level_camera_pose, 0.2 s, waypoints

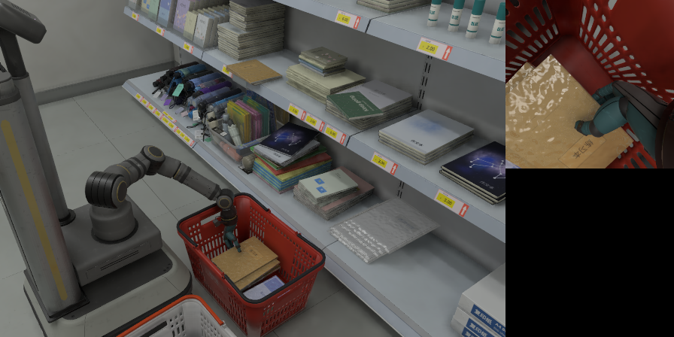R -63 1269 1306, 50 62 -61, -39 79 48, 27, tips 13 19 104, 17 58 105, 4 59 105. Base. Camera 1378, 0 56 83, 100 0 0
R484817577550562439461579548027t500500500i500500500m500500500 B500500500

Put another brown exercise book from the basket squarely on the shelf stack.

R484814577552557436465582545022t500502500i500501500m500495500
